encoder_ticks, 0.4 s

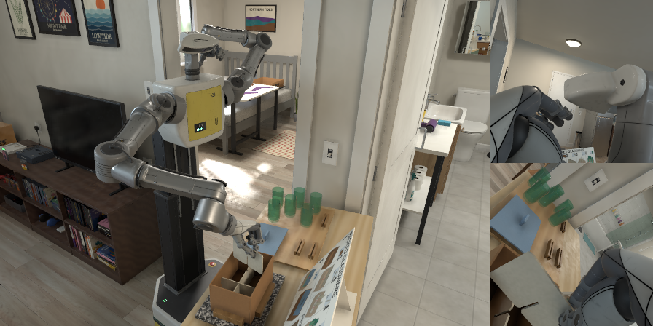R joints 49 71 -58 92 121 -44 -86, 665 -350 185, 38 10 -92, 1 99 12, 0, tips 18 46 134, 18 58 135, 7 49 68, -11 47 60. L joints 54 120 74 139 -43 71 -53, 53 91 679, 36 -80 -48, -88 -11 -47, 104, tips 9 10 133, 25 -112 135, 6 -113 135, -11 -113 131. Torso joints 921. Camera 1196 -1059 904, -57 71 -41, 78 63 0
2607,2861,1392,3090,3429,1546,1067,0,18,46,134,18,58,135,7,49,68,-11,47,60,2659,3413,2889,3626,1555,2860,1450,104,9,10,133,25,-112,135,6,-113,135,-11,-113,131,921

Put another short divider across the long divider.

2608,2799,1436,2986,3473,1388,907,0,20,75,119,24,30,120,7,49,68,-11,47,60,2659,3412,2889,3626,1555,2860,1450,104,9,10,133,25,-112,135,6,-113,135,-11,-113,131,922
